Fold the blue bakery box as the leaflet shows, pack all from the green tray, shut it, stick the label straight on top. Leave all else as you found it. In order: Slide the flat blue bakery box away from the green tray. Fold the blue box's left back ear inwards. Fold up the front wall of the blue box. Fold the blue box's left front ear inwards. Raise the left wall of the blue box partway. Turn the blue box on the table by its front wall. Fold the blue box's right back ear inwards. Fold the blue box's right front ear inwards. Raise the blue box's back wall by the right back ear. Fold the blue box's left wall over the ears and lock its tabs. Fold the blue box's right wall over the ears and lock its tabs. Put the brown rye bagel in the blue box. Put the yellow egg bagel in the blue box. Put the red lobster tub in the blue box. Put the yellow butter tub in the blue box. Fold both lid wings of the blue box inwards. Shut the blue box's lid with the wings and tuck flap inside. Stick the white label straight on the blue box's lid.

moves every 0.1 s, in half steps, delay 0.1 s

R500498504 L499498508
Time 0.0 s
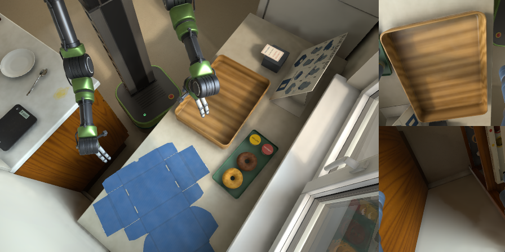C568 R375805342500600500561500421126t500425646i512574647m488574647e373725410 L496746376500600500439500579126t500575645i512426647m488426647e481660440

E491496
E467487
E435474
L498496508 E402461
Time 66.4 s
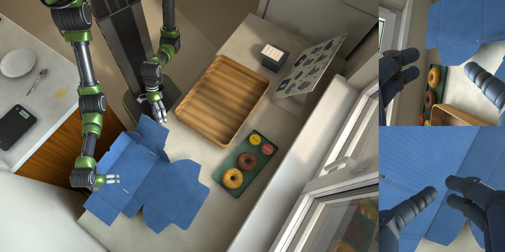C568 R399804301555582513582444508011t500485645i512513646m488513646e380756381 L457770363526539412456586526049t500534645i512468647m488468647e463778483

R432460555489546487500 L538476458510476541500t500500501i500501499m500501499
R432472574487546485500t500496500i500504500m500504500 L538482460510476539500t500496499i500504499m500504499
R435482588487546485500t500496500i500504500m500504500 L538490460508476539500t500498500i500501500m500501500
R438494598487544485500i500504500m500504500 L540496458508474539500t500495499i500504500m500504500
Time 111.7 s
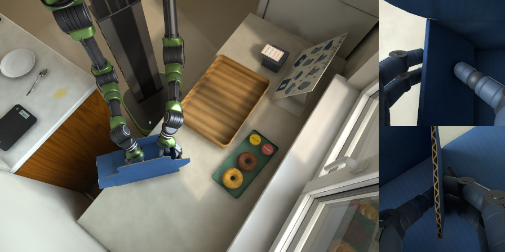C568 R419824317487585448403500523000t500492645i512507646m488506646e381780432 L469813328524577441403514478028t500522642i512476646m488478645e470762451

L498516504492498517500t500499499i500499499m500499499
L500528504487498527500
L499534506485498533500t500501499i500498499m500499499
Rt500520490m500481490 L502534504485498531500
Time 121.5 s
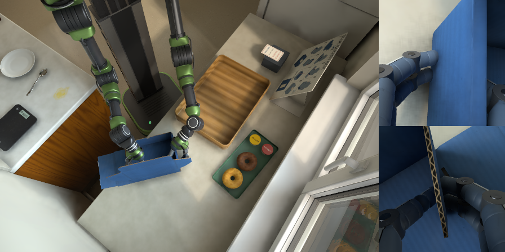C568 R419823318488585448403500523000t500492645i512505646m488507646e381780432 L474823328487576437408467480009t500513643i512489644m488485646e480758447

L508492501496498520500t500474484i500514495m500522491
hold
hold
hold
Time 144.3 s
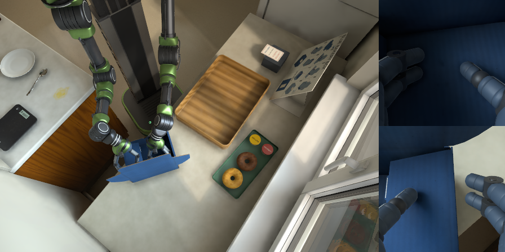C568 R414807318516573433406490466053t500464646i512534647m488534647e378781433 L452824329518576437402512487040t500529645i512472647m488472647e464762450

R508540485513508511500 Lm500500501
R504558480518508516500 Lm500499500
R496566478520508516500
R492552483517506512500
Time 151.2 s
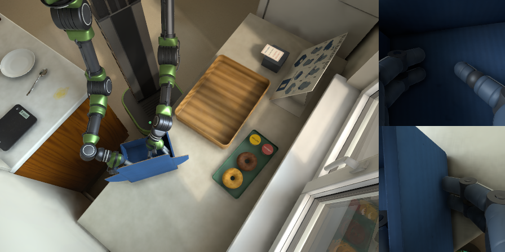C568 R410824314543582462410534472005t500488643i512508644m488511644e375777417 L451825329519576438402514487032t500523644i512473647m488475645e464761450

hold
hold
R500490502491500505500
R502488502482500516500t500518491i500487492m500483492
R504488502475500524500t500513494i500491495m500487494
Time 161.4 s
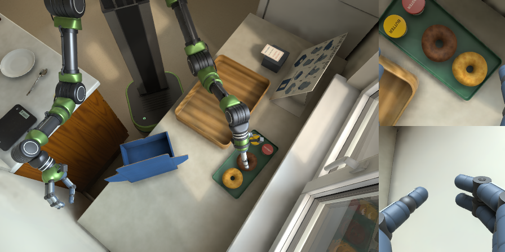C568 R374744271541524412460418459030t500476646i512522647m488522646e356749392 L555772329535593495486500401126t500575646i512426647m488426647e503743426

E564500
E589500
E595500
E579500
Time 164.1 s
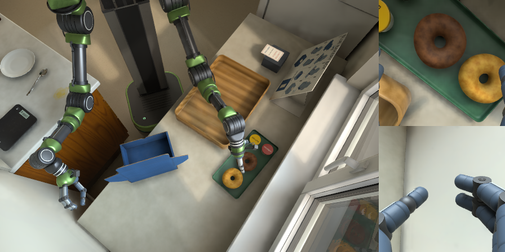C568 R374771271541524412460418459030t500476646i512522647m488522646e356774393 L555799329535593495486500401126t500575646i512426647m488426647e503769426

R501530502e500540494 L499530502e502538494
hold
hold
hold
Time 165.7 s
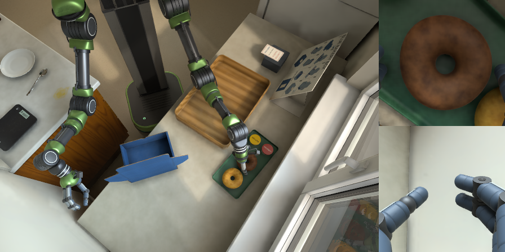C568 R374777271541524412460418459030t500476646i512522647m488522646e356782392 L563823330535593496487500401122t500569647i512430648m488430648e506776427

Lt500497501i500502500m500502500
Lt500497499i500503499m500503499
Lm500503499
Lt500498499i500503499m500502499
Lt500497499i500504499m500503499
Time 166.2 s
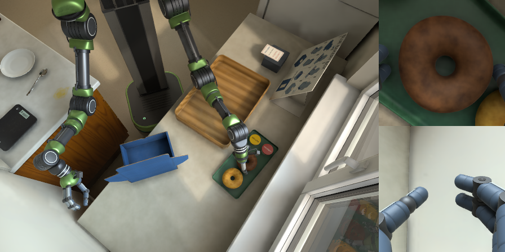C568 R374777271541524412460418459030t500476646i512522647m488522646e356782392 L563823330535593496487500401114t500566646i512435647m488434647e507776427

Lt500496500i500505500m500504500
Lt500496500i500505500m500505500
Lt500495500i500505500m500505500
Lt500495500i500505500m500505500
Lt500495500i500505500m500505500
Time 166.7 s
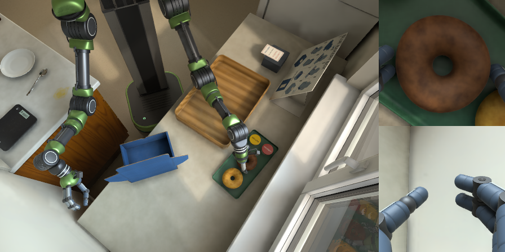C568 R374777271541524412460418459030t500476646i512522647m488522646e356782392 L563823329535593496487500401103t500561646i512441646m488440647e506776427

Lt500495500i500505500m500505500
Lt500501500i500501500m500505500
Lt500497501i500503501m500502501
Lt500493501i500505501m500504501
Lt500491501i500506501
hold
Lm500505500
Li500506500m500506500
hold
Lt500493500i500506500
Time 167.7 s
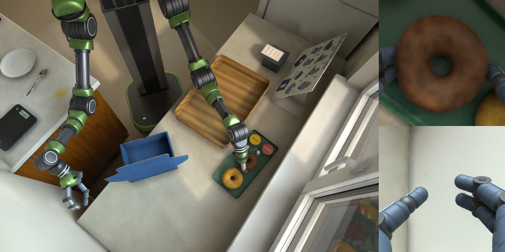C568 R374777271541524412460418459030t500476646i512522647m488522646e356782392 L563823330535593496487500401093t500556646i512446647m488445647e507776427

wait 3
L500496500
hold
Lt500492501i500507501m500507501
hold
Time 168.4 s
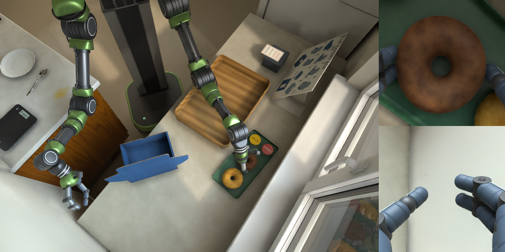C568 R374777271541524412460418459030t500476646i512522647m488522646e356782392 L563823329535593496487500401091t500554645i512447647m488445647e507776427

hold
L499452502
L498408501
L493372502500502500500
R499498504 L486364506500508500500
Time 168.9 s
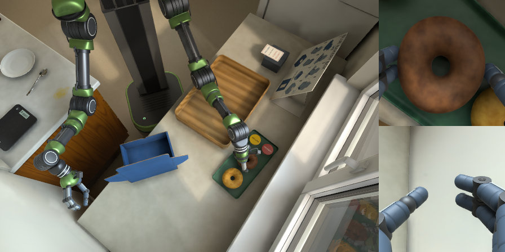C568 R374777271541524412460418459030t500476646i512522647m488522646e356782392 L563817329535593495487500401089t500554646i512448647m488446647e507775426

L471364512500516500500
L453370517500526500500
L433382522500536500500
L415398525500542500500
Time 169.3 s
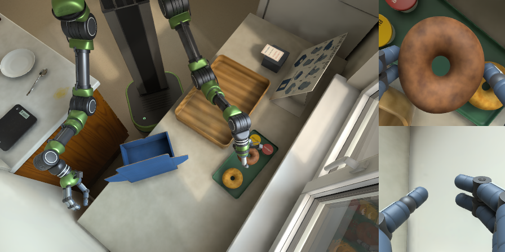C568 R374777271541524412460418459030t500476646i512522647m488522646e356782392 L559795330535593492480500402088t500553646i512448647m488447647e507773425

L400412526502546501500
L388426527502548501500
L379438526502550501500
L371450526502550501500
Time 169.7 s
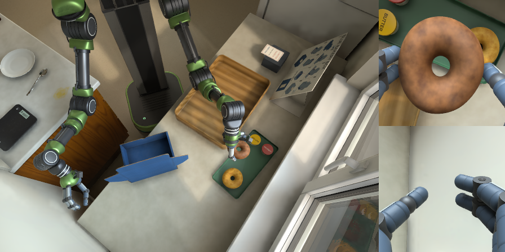C568 R374777271541524412460418459030t500476646i512522647m488522646e356782392 L544780334533593484457500410087t500553646i512449647m488447647e504775425

L367458527500550500500
L363466526500550500500
L360478527501550502500
L361484525501550502500
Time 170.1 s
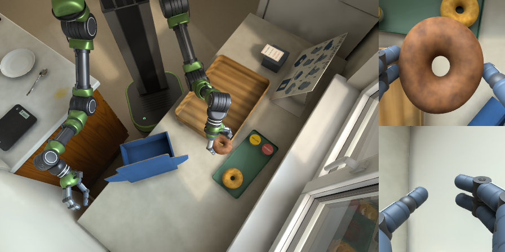C568 R374777271541524412460418459030t500476646i512522647m488522646e356782392 L522772337527593476433500426087t500552646i512449647m488447647e497778425

L359494525501550502500
L358502522502550501500
L358508520502550501500
L359514516500550500500
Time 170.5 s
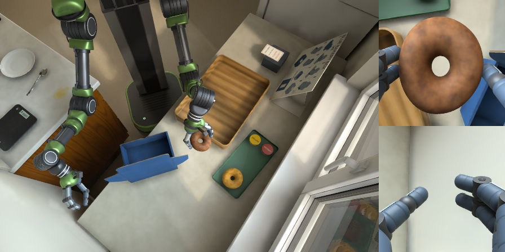C568 R374777271541524412460418459030t500476646i512522647m488522646e356782392 L499771341519593469415500447086t500552646i512449647m488447647e489781425

L362522513499550502500
L364528507499550502500
L368534500501550502500
L371540493502550501500
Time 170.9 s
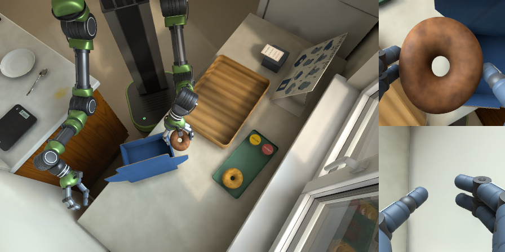C568 R374777271541524412460418459030t500476646i512522647m488522646e356782392 L476774342510593465404500473086t500552646i512449647m488447647e480784426

L373544485500550500500
L376550475499550502500
L381554464499548502500
L384556455499548502500
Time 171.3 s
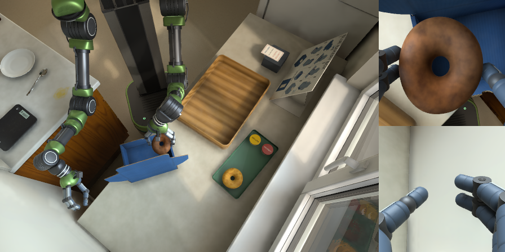C568 R374777271541524412460418459030t500476646i512522647m488522646e356782392 L454781340500593464400501502086t500552646i512449647m488448647e472785426

L389558444499546502500
L396560437499544502500
L411568440499536502500
L430578448500530500500
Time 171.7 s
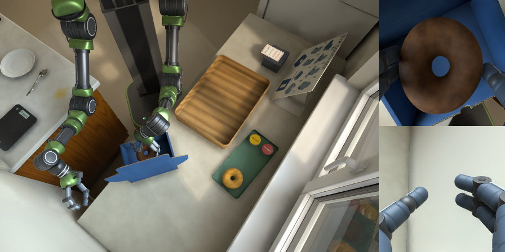C568 R374777271541524412460418459030t500476646i512522647m488522646e356782392 L435791331490594466404500528086t500552646i512450647m488448647e465779421

L456598466498520499500
L480612484
L495612496
L502598501
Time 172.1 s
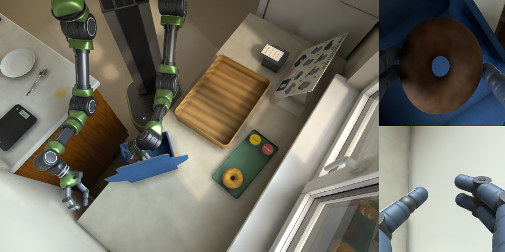C568 R374777271541524412460418459030t500476646i512522647m488522646e356782392 L426807324486594468409500541086t500552646i512450647m488448647e462774418

L503576503
L503556503
L501534502
hold
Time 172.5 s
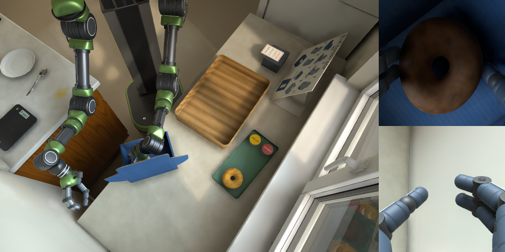C568 R374777271541524412460418459030t500476646i512522647m488522646e356782392 L426821323486593468409500541086t500552646i512450647m488448647e462777420

hold
hold
Lt500495500i500504500m500505500
hold
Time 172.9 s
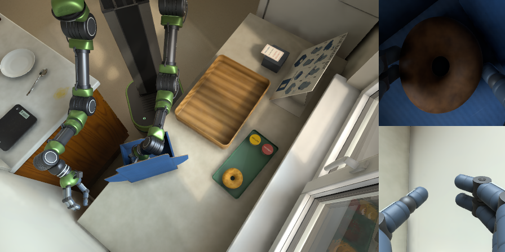C568 R374777271541524412460418459030t500476646i512522647m488522646e356782392 L425823323486593467409500541085t500552646i512450647m488448647e462777420

hold
hold
L503498505
hold
hold
Lt500494500i500505500m500506500
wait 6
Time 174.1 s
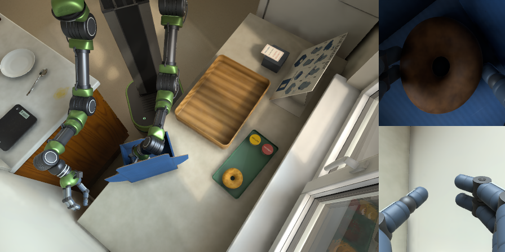C568 R374777271541524412460418459030t500476646i512522647m488522646e356782392 L426824323486593467409500541086t500552646i512450647m488448647e462777420

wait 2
Lt500497500i500502500m500502500
Lt500501500i500500501m500499500
Lt500502500i500498500m500498500
Lt500503500i500497500m500497500
Lt500504500i500496500m500496500
Lt500508500i500491500m500492500
Lm500494500
hold
Li500497499
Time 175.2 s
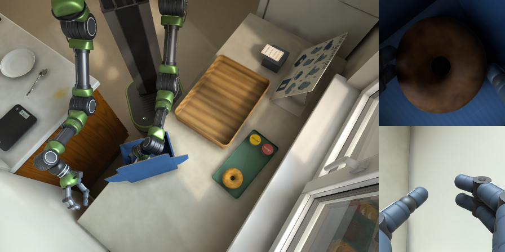C568 R374777271541524412460418459030t500476646i512522647m488522646e356782392 L426823323486593467409500541100t500559646i512442647m488441647e462777420

hold
L501474502t500501500
L501432502
L501392502
L503370503
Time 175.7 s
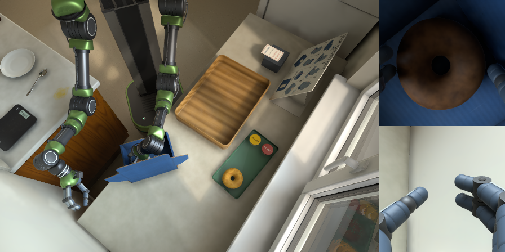C568 R374777271541524412460418459030t500476646i512522647m488522646e356782392 L426820323486593467409500541104t500561646i512440647m488440647e462777420

L517372513500494500500t500501500i500499500m500498500
L539388530500484500500
L567412549499474498500t500502500i500498500m500497500
L590430562497466497500
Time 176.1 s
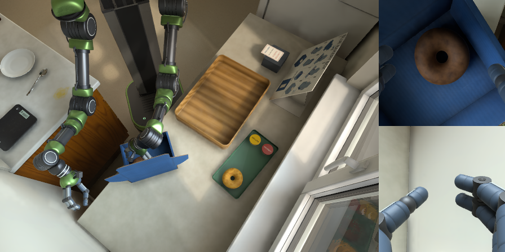C568 R374777271541524412460418459030t500476646i512522647m488522646e356782392 L428800325487593467408501538106t500562646i512439647m488439647e462775419

L608440566497462495500t500502500i500498500m500498499
L616446566497460495500
L620448559497458495500t500502500i500498500m500498500
L624450554497456497500i500498500m500498500
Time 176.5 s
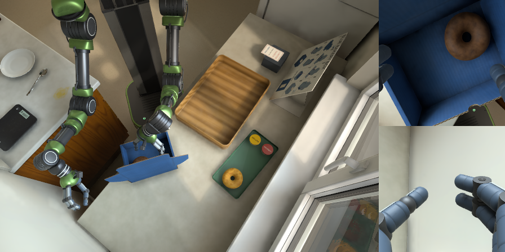C568 R374777271541524412460418459030t500476646i512522647m488522646e356782392 L446788336497593463401503516110t500565646i512437647m488437647e470785426

L628452547495456496500t500502500i500497500m500497500
L630454539495454496500
L634460532493454496500t500502500i500498500m500498500
L637466522493454496500
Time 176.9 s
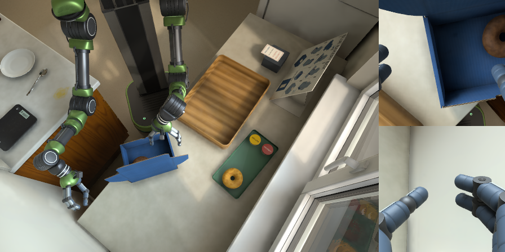C568 R374777271541524412460418459030t500476646i512522647m488522646e356782392 L465781342507592461400505494115t500567646i512434647m488435647e476787429

L638478512493452496500t500503500i500498500m500497500
L639488502491452495500t500502500m500498500
L639502489491452495500t500503500i500497500m500497500
L635516476489454497500
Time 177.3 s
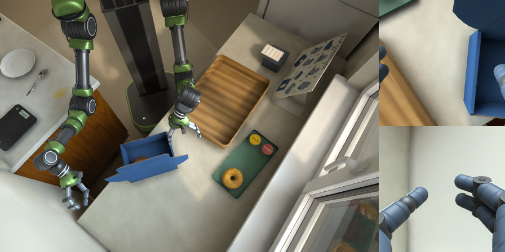C568 R374777271541524412460418459030t500476646i512522647m488522646e356782392 L487777344519590461406506467120t500569646i512432646m488432647e483788431

L628532463489456497500t500502500i500498500m500498500
L621546451489458497500
L610560441489460495500t500502500i500498500m500498500
L600570432489464495500m500499500
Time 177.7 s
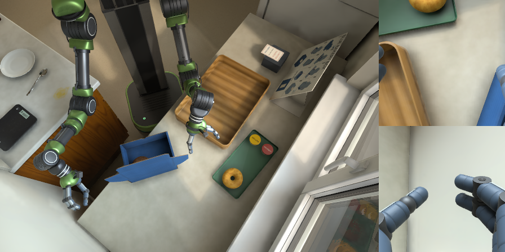C568 R374777271541524412460418459030t500476646i512522647m488522646e356782392 L509781339531587462417505444125t500572645i512429646m488429646e490789432

L589580426489466495500i500498500m500499500
L580586422489470497500t500501500
L570592419489474497500t500501500m500499500
L563596416489476497500
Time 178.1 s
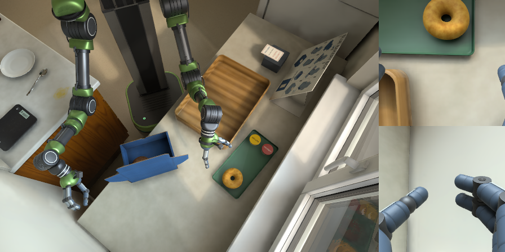C568 R374777271541524412460418459030t500476646i512522647m488522646e356782392 L525793327540585465430503428126t500574645i512427646m488428646e492787432

L548580431491480495500
L529552459
hold
hold
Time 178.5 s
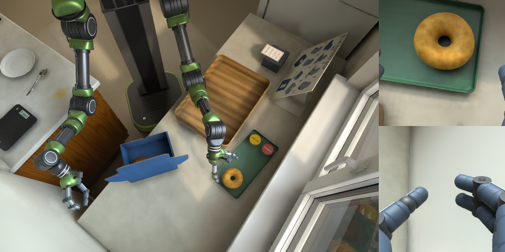C568 R374777271541524412460418459030t500476646i512522647m488522646e356782392 L534807315545583467439501420126t500574645i512427646m488427646e494783428

hold
hold
L500498500
hold
L508512494t500497501i500503501m500503501
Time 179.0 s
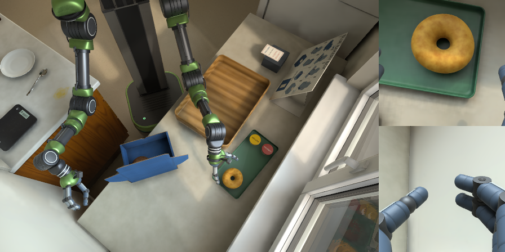C568 R374777271541524412460418459030t500476646i512522647m488522646e356782392 L534808314546582466440501420126t500574645i512427646m488427646e494783428

L523536486t500493502i500506502m500506502
L534554479t500498501i500502501m500502501
L536560477t500496501i500504501m500503501
L533556481t500502499i500499499m500499499
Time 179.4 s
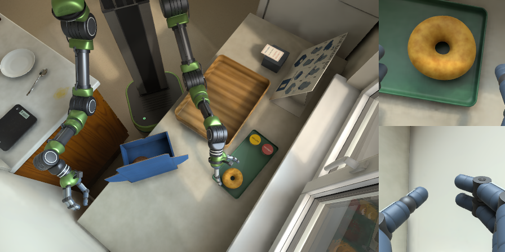C568 R374777271541524412460418459030t500476646i512522647m488522646e356782392 L537812312546582466440501420122t500570647i512431648m488430648e495781426

L530550482t500497500i500502500m500502500
L522538488t500495501i500503501m500504501
L514522494t500501500i500500499m500499500
Lt500498500i500503500m500502500
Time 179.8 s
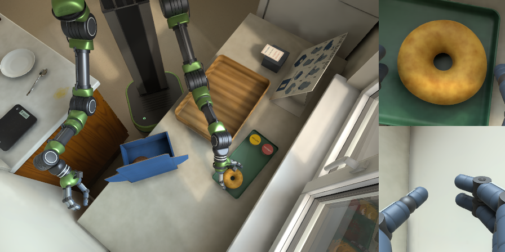C568 R374777271541524412460418459030t500476646i512522647m488522646e356782392 L542821308546582466440501420119t500568647i512432647m488432648e498776423

Lt500504498i500498499m500498499
Lt500499499i500503500m500502499
Lt500498499i500503499m500502499
Lt500496499m500503499
Lt500496500i500503500m500504500
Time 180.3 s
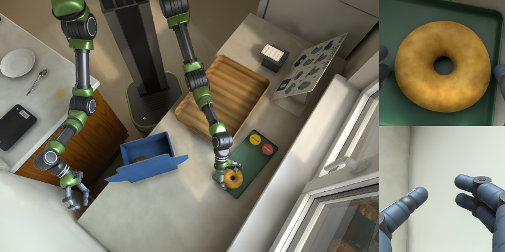C568 R374777271541524412460418459030t500476646i512522647m488522646e356782392 L543823308546582466440500420117t500568646i512435647m488434647e499776423

Lt500495500i500505500m500504500
Lt500494500i500505500m500505500
Lm500505500
Lt500499500i500504500m500505500
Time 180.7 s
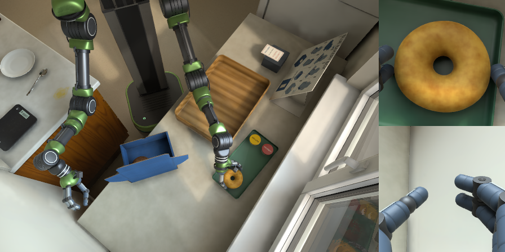C568 R374777271541524412460418459030t500476646i512522647m488522646e356782392 L543823308546582466440500420106t500563645i512441647m488439647e498776423

Lt500501500i500505500m500505500
Li500505500m500505500
Li500505500m500505500
Li500505500m500505500
